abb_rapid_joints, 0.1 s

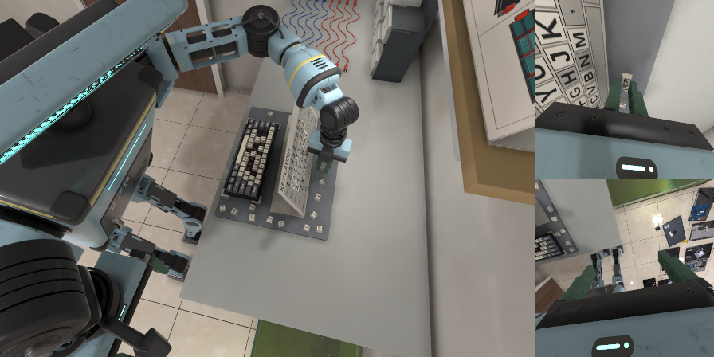R joints 19 136 37 120 141 -85 46, 344 -262 335, 0 0 -100, 0 -100 0, 110. L joints 122 37 -106 81 103 -73 125, 584 212 52, -1 -14 -99, 99 -12 1, 14. Torso joints 413. Base. Camera 530 -233 770, -12 46 -88, 97 24 -1
T_ROB_R: MoveAbsJ [19.3,136.2,36.5,119.5,141.3,-85.4,45.8], vmax, fine, tool0;
T_ROB_R: g_MoveTo 110.0;
T_ROB_L: MoveAbsJ [121.6,36.6,-105.6,81.2,102.8,-73.4,124.8], vmax, fine, tool0;
T_ROB_L: g_MoveTo 14.4;
Set_torso [413.3];
Set_base [0.0,0.0,0.0];

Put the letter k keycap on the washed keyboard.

T_ROB_R: MoveAbsJ [19.6,136.1,36.6,119.4,141.4,-85.7,45.8], vmax, fine, tool0;
T_ROB_L: MoveAbsJ [126.8,38.1,-104.3,83.8,106.3,-79.5,116.1], vmax, fine, tool0;
T_ROB_L: g_MoveTo 9.0;
Set_torso [412.2];
Set_base [-0.1,0.0,0.0];
